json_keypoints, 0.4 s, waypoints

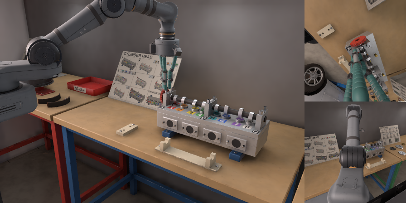R 611 -307 1024, -1 0 -100, 97 26 -1, 12. Base. Camera -324 -922 1359, 76 56 -34, 59 -80 0
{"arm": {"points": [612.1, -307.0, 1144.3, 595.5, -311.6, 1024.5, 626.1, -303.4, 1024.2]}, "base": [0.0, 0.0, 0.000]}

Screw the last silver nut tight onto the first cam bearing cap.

{"arm": {"points": [611.4, -308.3, 1139.6, 598.8, -311.3, 1019.6, 623.9, -304.6, 1019.6]}}
